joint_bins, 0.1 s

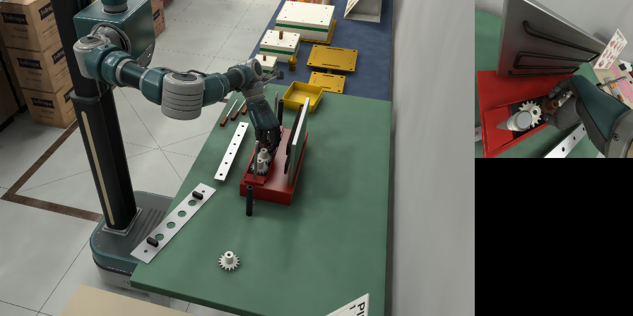R joints 94 27 -107 106 -121 97 -54, 541 -75 76, 0 -1 -100, 70 -71 1, 33, tips 15 21 124, 24 70 126, 6 69 126, -10 40 66, -22 39 60. Torso joints 642. Base. Camera 733 -1131 918, -20 74 -65, 96 27 1

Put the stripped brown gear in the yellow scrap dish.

128 128 128 128 128 128 128 64 128 129 128 128 126 128 128 127 128 128 128 128 128 128 128 128 128 128 128
